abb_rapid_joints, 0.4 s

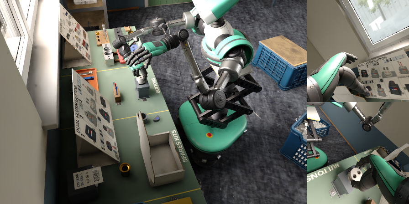R joints 101 5 -71 48 118 -92 -73, 563 68 124, -15 8 -99, -49 86 15, 40, tips 15 18 125, 23 72 126, 6 74 125, -10 43 56, -22 42 51. L joints 81 46 -21 117 25 -95 45, 618 294 383, 61 8 -79, -74 -31 -60, 96, tips 15 12 123, 21 -106 124, 4 -106 125, -13 -107 122, -28 -104 102. Torso joints 115. Base. Camera 776 1194 1047, -18 -69 -70, -97 24 0
T_ROB_R: MoveAbsJ [101.1,5.3,-71.3,48.2,118.2,-92.3,-73.0], vmax, fine, tool0;
T_ROB_R: g_MoveTo 40.0;
T_ROB_R: Set_thumb [15.1,17.7,124.5];
T_ROB_R: Set_index [23.3,71.6,125.6];
T_ROB_R: Set_middle [6.0,73.9,125.4];
T_ROB_R: Set_ring [-10.0,42.8,56.1];
T_ROB_R: Set_little [-22.0,42.1,50.6];
T_ROB_L: MoveAbsJ [81.2,45.9,-20.5,117.1,24.7,-94.6,45.1], vmax, fine, tool0;
T_ROB_L: g_MoveTo 96.0;
T_ROB_L: Set_thumb [15.1,12.0,123.1];
T_ROB_L: Set_index [21.1,-105.7,124.2];
T_ROB_L: Set_middle [4.0,-106.2,125.3];
T_ROB_L: Set_ring [-12.6,-106.9,121.5];
T_ROB_L: Set_little [-28.1,-104.4,102.2];
Set_torso [115.1];
Set_base [0.0,0.0,0.0];

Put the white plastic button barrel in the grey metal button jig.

T_ROB_R: MoveAbsJ [101.3,2.4,-71.5,43.1,118.6,-94.5,-74.0], vmax, fine, tool0;
T_ROB_R: g_MoveTo 25.4;
T_ROB_R: Set_thumb [17.1,44.3,117.6];
T_ROB_R: Set_index [21.8,58.2,122.6];
T_ROB_R: Set_middle [5.8,59.2,119.7];
T_ROB_R: Set_ring [-10.1,43.0,56.1];
T_ROB_R: Set_little [-21.7,42.1,50.5];
T_ROB_L: MoveAbsJ [81.3,45.9,-20.6,117.1,24.6,-94.7,45.1], vmax, fine, tool0;
Set_base [0.1,0.0,0.0];
